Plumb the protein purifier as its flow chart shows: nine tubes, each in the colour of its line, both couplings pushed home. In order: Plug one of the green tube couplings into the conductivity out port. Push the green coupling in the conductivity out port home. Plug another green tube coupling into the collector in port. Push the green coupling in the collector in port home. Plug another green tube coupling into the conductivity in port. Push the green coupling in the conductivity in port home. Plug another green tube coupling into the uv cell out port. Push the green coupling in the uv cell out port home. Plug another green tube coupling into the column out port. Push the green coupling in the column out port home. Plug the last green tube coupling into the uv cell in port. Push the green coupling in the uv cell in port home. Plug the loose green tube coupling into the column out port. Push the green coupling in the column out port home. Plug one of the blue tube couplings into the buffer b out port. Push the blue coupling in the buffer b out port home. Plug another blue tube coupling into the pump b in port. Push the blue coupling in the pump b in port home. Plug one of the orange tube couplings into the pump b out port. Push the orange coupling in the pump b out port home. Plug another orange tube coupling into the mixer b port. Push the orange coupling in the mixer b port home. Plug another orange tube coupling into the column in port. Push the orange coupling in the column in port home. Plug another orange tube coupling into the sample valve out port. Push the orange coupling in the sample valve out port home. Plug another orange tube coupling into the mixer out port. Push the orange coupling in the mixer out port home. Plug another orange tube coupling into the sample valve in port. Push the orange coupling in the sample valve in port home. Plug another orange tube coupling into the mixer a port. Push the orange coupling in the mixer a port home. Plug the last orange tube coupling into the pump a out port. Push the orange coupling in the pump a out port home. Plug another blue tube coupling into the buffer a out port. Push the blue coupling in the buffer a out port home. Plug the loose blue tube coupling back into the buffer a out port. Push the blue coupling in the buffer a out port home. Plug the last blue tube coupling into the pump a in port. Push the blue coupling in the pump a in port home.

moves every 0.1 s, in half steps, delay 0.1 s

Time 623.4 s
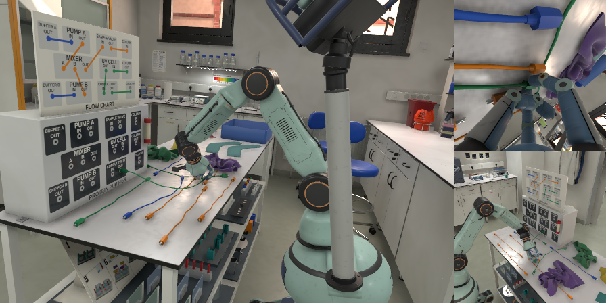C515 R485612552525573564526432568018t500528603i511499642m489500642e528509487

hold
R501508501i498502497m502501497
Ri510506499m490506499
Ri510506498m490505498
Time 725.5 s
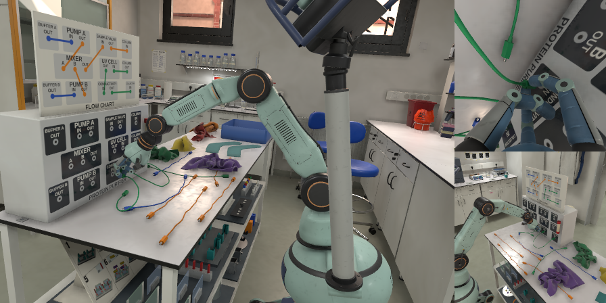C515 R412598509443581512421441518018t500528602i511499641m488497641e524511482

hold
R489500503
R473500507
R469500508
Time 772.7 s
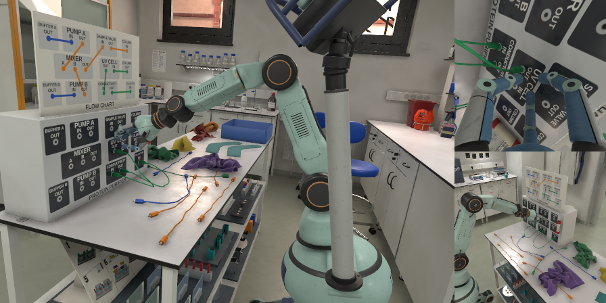C515 R413566512416548524460414532031t500477646i521512647m479512646e542499478

R496514493476522530500
R496520496470522535500
R496524499463524545500
R494532503464520541500
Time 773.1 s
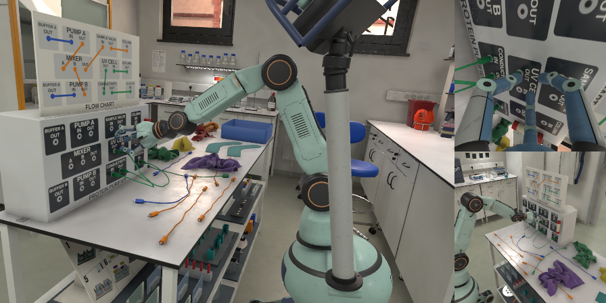C515 R413569511410532530489417554032t500476647i521512647m479512646e538501478

R494538506473512530500
R496536507484506515500
R497532508494504503500
R499520507
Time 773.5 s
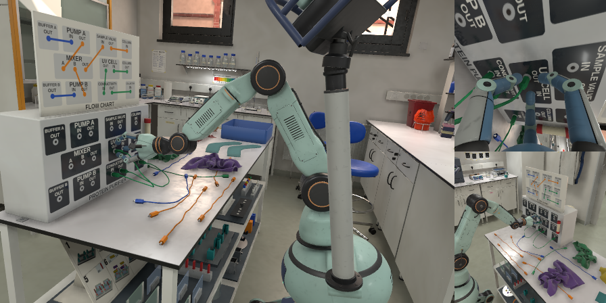C515 R411576512408521533508427568032t500476647i521512647m479512646e532504479

hold
hold
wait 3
Rt500506500i495498500m504497500
hold
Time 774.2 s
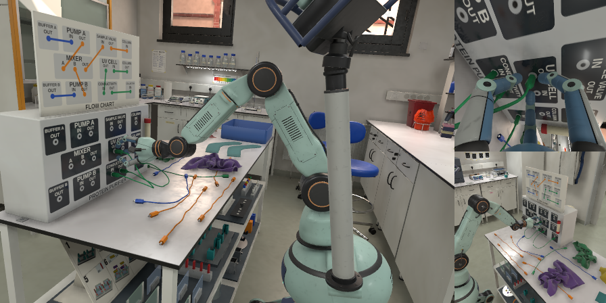C515 R411578513409522534508427568032t500476647i521512647m479512646e531505480

Rt500506500i495498500m504497500
Rt500506500i495497500m504498500
Rt500505500i496497500m504498500
R499500501t500506500i495497500m504498500
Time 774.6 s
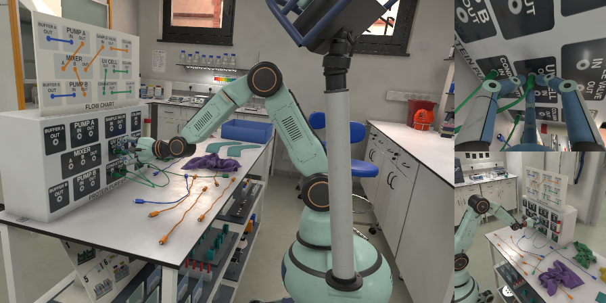C515 R411578513409522534508427568019t500483647i515509647m484509647e531505480

Rt500500499i495497500m504497500
Ri499500500m504497500
R497502500m505497500
Rt500508497i490494494m509495495
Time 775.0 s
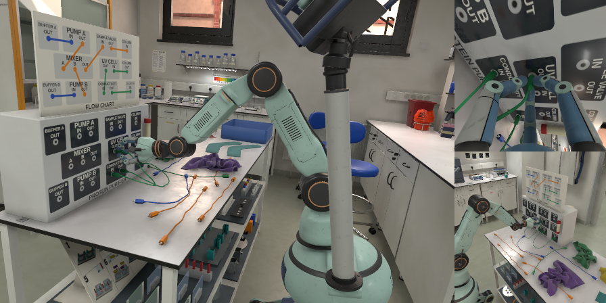C515 R411578513409522534508427568012t500485646i512507647m488506647e530506480

R497500500t500520490i475486483m522488483
Rt500528482i466480471m531483471
R494500503t500527483m531483473
R491502506i468481472m530483474
